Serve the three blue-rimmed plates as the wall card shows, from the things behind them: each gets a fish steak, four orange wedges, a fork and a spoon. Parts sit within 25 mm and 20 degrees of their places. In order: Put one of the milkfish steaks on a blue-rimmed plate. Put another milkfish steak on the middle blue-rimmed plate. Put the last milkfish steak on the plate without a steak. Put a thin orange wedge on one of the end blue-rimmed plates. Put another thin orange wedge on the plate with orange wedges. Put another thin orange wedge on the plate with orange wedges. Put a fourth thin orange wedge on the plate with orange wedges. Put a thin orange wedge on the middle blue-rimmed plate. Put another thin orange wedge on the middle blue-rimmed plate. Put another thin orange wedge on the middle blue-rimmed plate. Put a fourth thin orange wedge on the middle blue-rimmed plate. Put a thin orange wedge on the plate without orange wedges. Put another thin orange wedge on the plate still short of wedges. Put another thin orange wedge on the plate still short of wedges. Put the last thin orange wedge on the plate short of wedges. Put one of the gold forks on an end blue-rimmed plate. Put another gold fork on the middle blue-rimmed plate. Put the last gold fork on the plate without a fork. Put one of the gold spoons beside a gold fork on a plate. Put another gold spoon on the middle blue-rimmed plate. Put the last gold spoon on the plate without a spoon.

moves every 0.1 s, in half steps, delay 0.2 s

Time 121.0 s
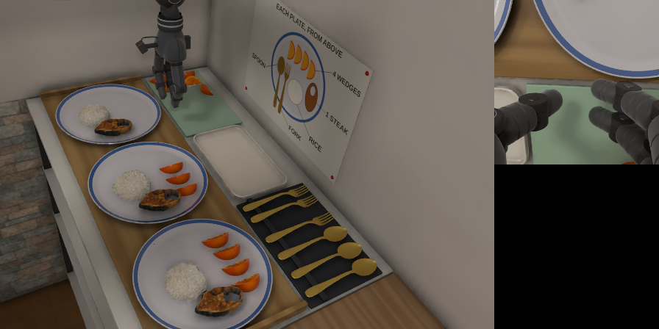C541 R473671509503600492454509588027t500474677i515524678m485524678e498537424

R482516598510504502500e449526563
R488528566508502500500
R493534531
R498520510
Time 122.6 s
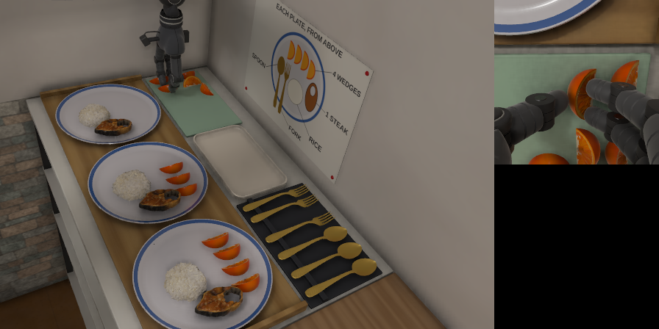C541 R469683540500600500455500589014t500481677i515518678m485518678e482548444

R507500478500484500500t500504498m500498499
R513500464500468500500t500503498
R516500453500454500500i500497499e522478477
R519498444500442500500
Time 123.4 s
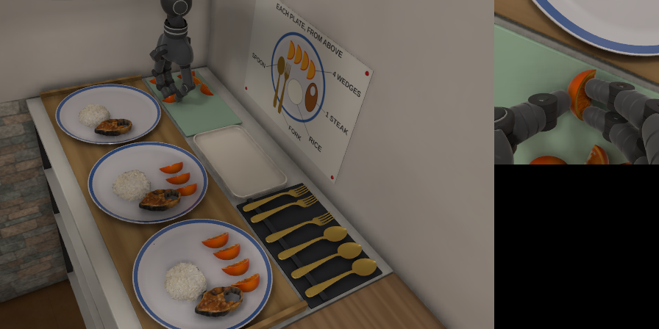C541 R473684527500600501418500558012t500483677i515517678m485518678e490541435

R518500448499424499500e521492470
R518500445499426499500e526500463
R519500444499428499500e530512456
R519500447499436499500e527508459
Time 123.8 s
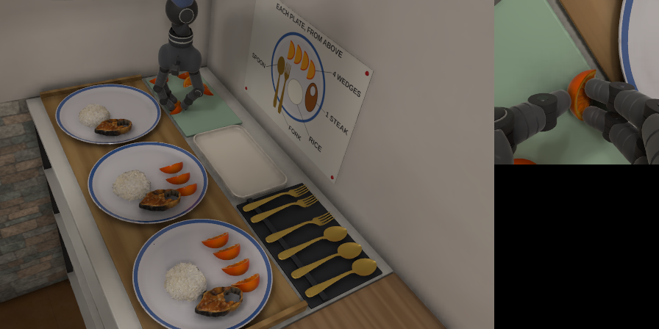C541 R478684516500600500400500504012t500483677i515517678m485517678e495535428

R516500450500448500500
R510500461500464500500
R507500472499478499500e512508481
R501500486e509516489
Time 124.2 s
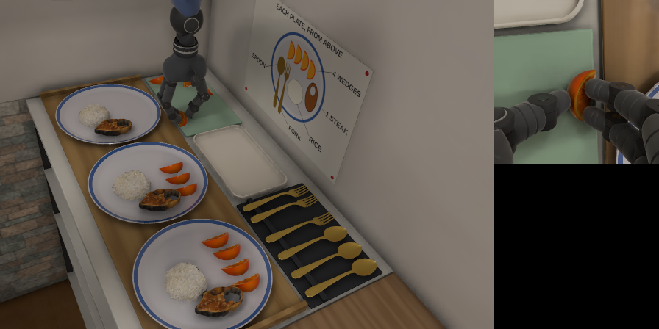C541 R482684505500600500409500458012t500483677i515517678m485517678e501534418

R500500494
R499500499500500500500
hold
hold
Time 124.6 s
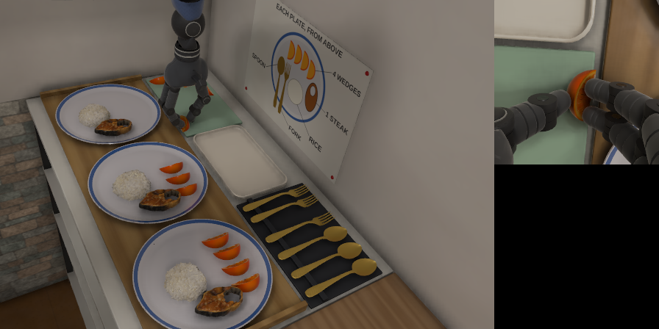C541 R483684501500600500414500449012t500483677i515517678m485517678e503534415

R494500497506502489500t500503499i500498499e506516492
R490502495511502479500t500501500i500499500m500499500
R488504492514502476500t500499500i500501500m500501500
R488504492514502476500t500499499i500503500m500503500e506522489
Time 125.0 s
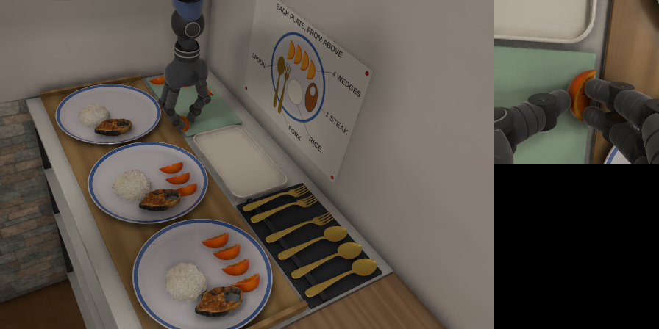C541 R483684501503600502414503448012t500483677i515517678m485517678e504535413

R490504495509500483500t500498499i500504500m500504500
Rt500498499i500505500m500505500
Rt500494499i500507500m500507500
Rt500495500i500507501m500507501
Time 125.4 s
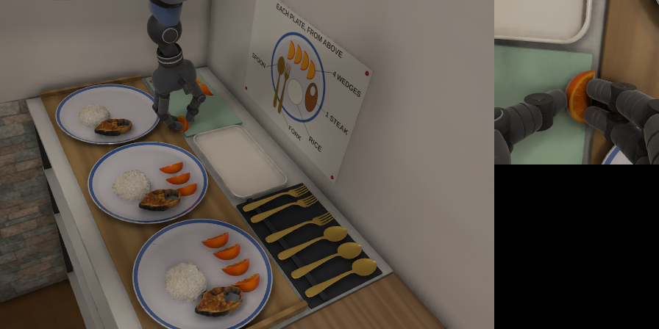C541 R481684500517598510416520449018t500479677i515519678m485519678e504537412

R497500500500502500500t500505500i500499501m500499501
Rt500504500
R494500500t500505500i500497501m500498501
Rt500505500i500496501m500496501
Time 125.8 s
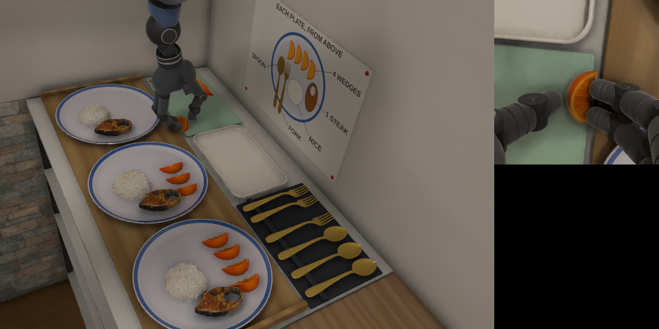C541 R482684500518598510416521449023t500475677i515521677m485521677e504537412

Rt500501500i500496500
R499500501t500502499i500499500m500500499
R499498501t500504498i500498499m500498499
R499492501t500506498
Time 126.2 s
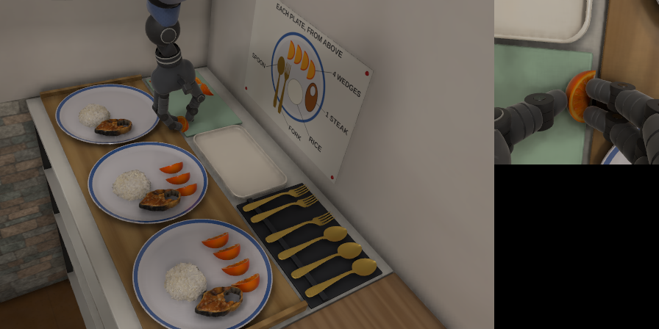C541 R481684500518598510416520449017t500479677i515518678m485518678e504537412

R499480501i500497499m500497499
R497464500m500496499
R497456500i500496499
R497468500
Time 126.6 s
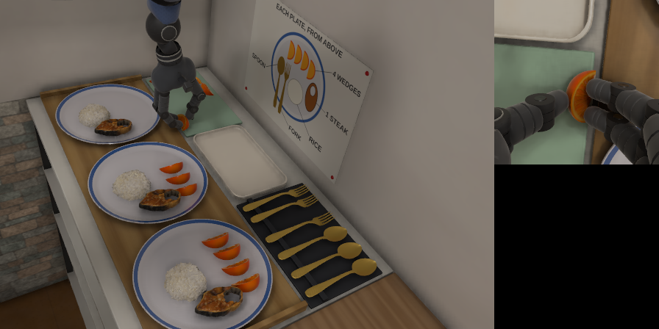C541 R482682500518598510416521450015t500481676i515519678m485519678e505536411

R497486500
hold
hold
hold
